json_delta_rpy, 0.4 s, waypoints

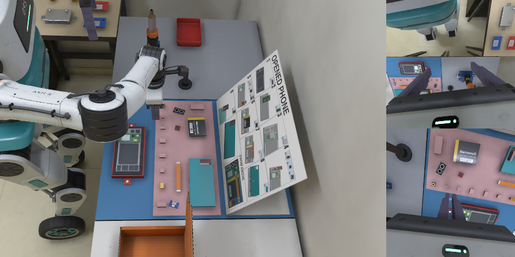R 450 -113 57, 1 0 -100, -9 -100 -1, 10. L 292 90 285, 0 0 -100, 0 100 0, 128. Base. Camera 398 -758 981, 15 52 -84, 98 -17 7

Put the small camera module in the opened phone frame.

{"right": {"position": {"x": -72.9, "y": -37.0, "z": -6.0}, "rotation": {"roll": -0.4, "pitch": 0.5, "yaw": -2.4}, "grip": 0.05}, "left": {"position": {"x": -0.1, "y": -0.2, "z": 0.1}}, "base": {"forward": -0.2, "left": 0.0, "turn_left": 0.0}}
